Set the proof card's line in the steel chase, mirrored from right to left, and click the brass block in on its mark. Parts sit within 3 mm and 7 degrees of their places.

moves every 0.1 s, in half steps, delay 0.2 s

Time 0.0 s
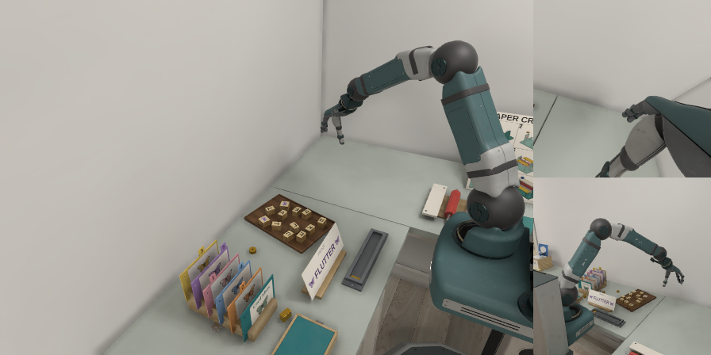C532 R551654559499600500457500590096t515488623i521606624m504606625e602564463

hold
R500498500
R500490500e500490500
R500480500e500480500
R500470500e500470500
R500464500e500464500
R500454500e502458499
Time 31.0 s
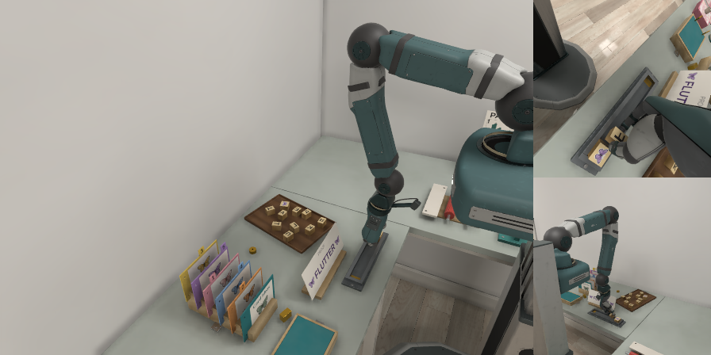C532 R571698467521578559446559440006t516533624i515563625m507545563e555553468

R501504499496500496500
R501502499495500491500
R500502500492500488500
R499504501489500485500
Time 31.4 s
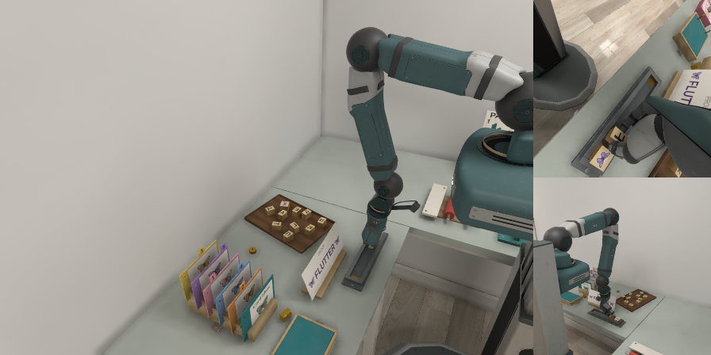C532 R571700466523579558447560439006t516533624i515563625m507545563e554555468

R497506503488500484500
R496508501488500484500
R496508501489500485500
R497506503492500488500
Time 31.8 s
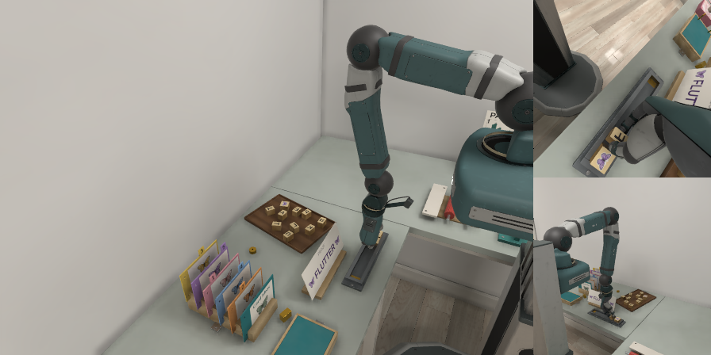C532 R571701467531580552454560435006t515533624i515563625m507545563e554554468

R499504501496500493500
R499502501497500497500
R500500500
hold
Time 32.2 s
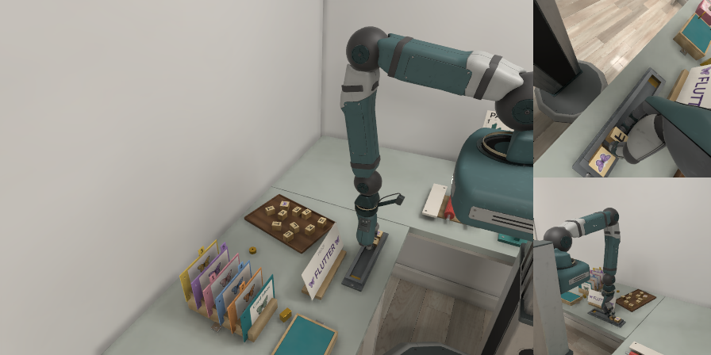C532 R571702467536580548458560432006t515533624i515563625m507545563e554555468

Rt500507498i501492498
R500496500t500502499i500497499
R500494500t500499500i500501500
R500494500t500497500i500503500
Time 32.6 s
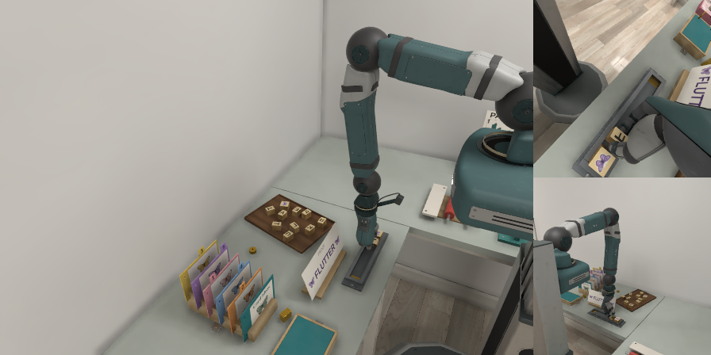C532 R571702467537580548458560432006t515533624i515564625m507545563e554555468

R500494500t500495500i500505500
R501492501t500488500i500511500m500498503
R503492503500502500500i500508500m500498507
R507496510500506500500m500498507
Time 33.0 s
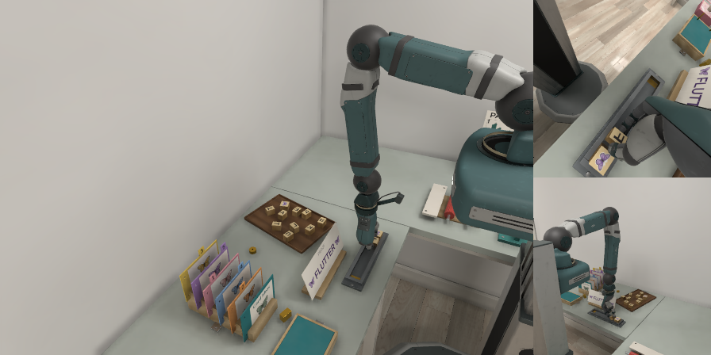C532 R571700467537580548458560432013t515528624i515568625m507545563e555553468

R510498518500508500500m500500506
R512500519500508500500m500501505
R510500518500508500500
R507500510t500500501
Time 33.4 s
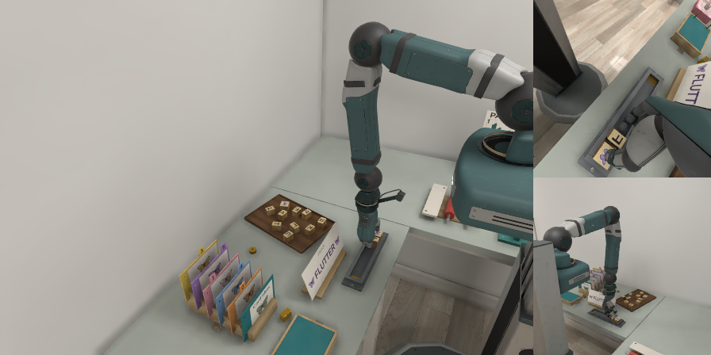C532 R572700469539580546455560434024t515519624i515575625m507543571e557553471

hold
hold
Ri500499500
R500498500
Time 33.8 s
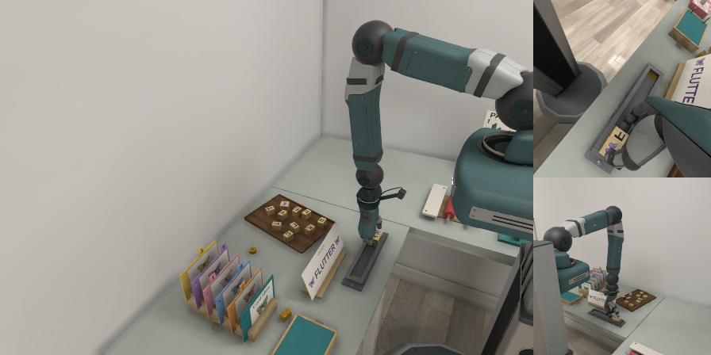C532 R574700471540580545454560435025t515519625i515576625m507543574e558553472

R497494497
R496484496501498501500
R493454498503502503500
R490422504507510507500
R475410514518528526500
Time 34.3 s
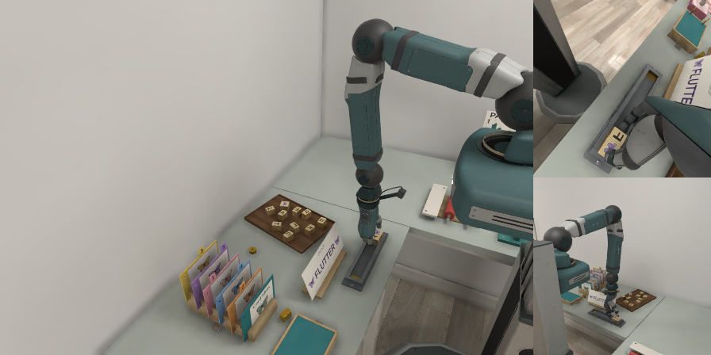C532 R573697471539580546454560435025t515519625i515575625m507543574e559548471

R459414523530548548500
R448442528534560564500
R442470534529562574500
R433494536519564577500
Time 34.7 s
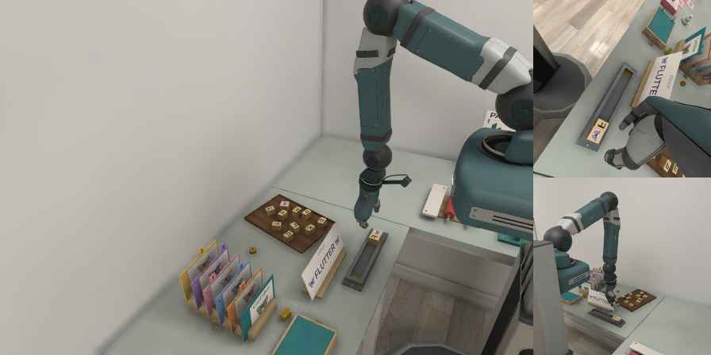C532 R566679474531581549426553460025t515519625i515575625m507543574e564532467

R427508539506566578500
R420518540490566576500
R411526542472564568500
R403534545451566544500
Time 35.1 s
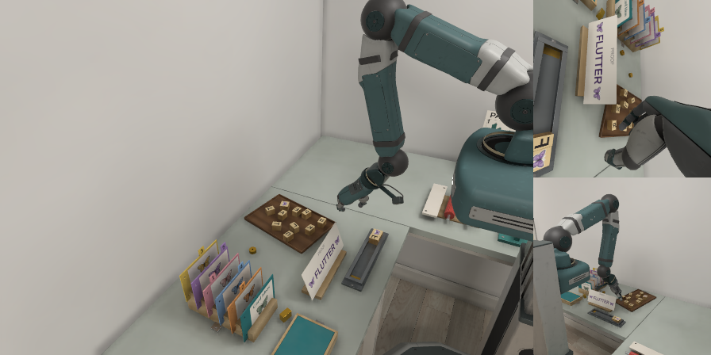C532 R551678482509588547400506507025t515519625i515575625m507543574e560544470

R400536544432564521500
R400530539430562509500
R409526531441560510500
R428524522459552518500
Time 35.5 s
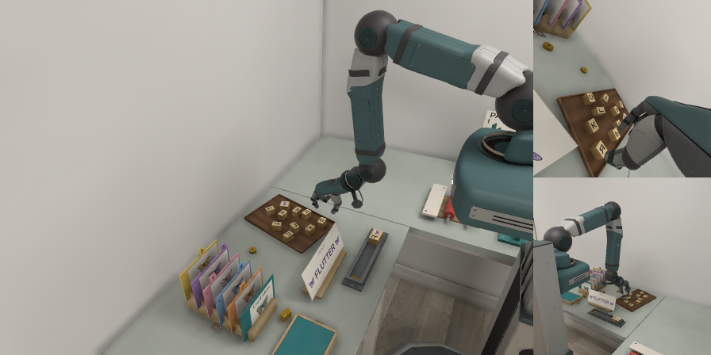C532 R533685489498599516413490549025t515519625i515575625m507543574e559547471

R448520514479538524500
R468514507492524521500
R486510502497512511500
hold
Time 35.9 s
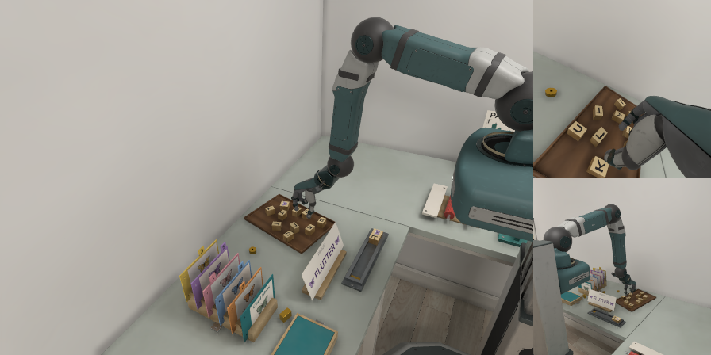C532 R516690493486598487438502578025t515519625i515575625m507543574e557551470

hold
hold
hold
hold
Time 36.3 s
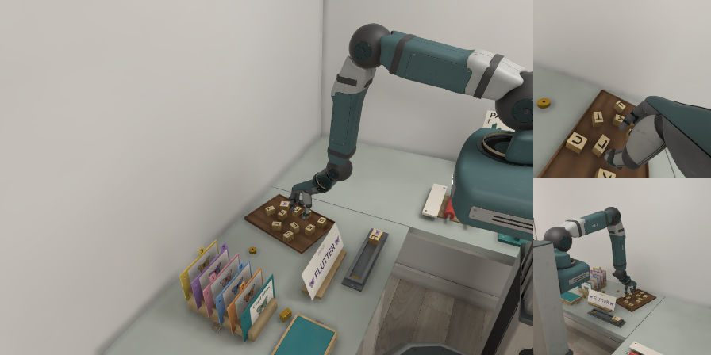C532 R514691493481597486442500581025t515519625i515575625m507543574e556554470

R492512497500498500500
R485524492501496501500
R485534489
R488538492500498500500
R493536495
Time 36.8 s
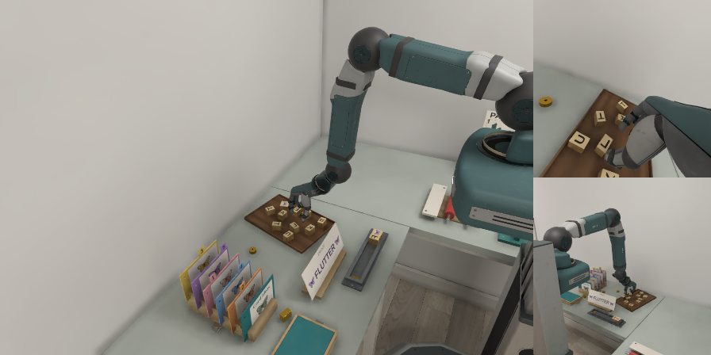C532 R512694492481597486440500580025t515519625i515575625m507543574e555558470

R499530499
R500520500
R499512501
hold
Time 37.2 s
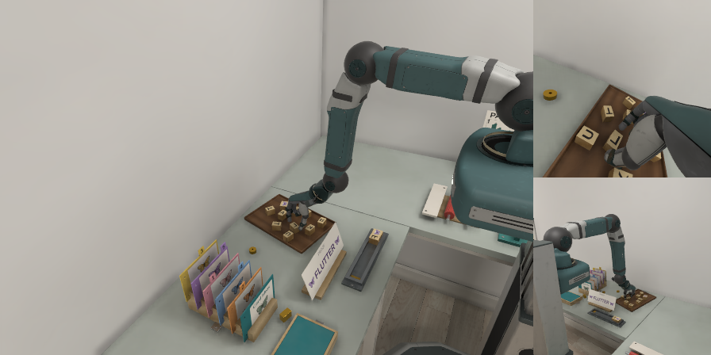C532 R511701491481597485440500580025t515519625i515575625m507543574e554564469

hold
hold
Rt500506500i500489500
hold
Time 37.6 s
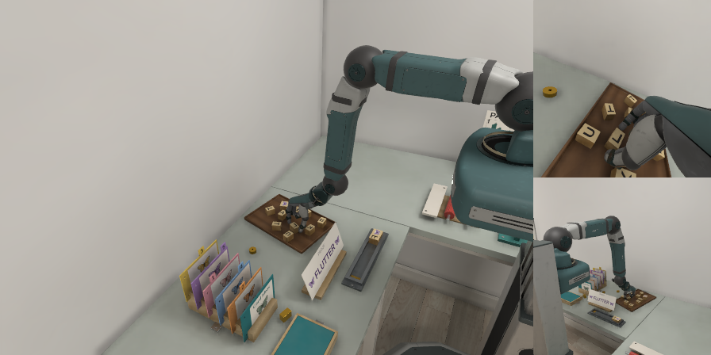C532 R511703491481597485440500580025t515519625i515575625m507543574e554566469

Rt500506500i500494500
Rt500502500i500499500
Rt501504499i501495499
Rt500508498i501491498m500500497
Rt501511497i502488497
